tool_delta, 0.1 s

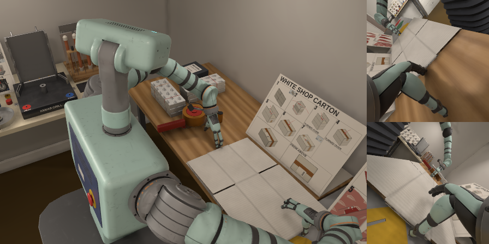R 366 963 652, -16 95 28, -47 -32 82, 81, tips 13 -11 102, 18 92 102, 3 94 102. L 121 979 1080, -7 99 12, -48 -14 86, 81, tips 13 13 102, 18 -92 103, 3 -92 104. Base. Camera 997, 0 64 77, 100 0 0

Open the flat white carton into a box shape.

R500498504500500500500t500495499i500503499m500502500 L499500501500500500500t500500500i500500500m500500500 B500500500
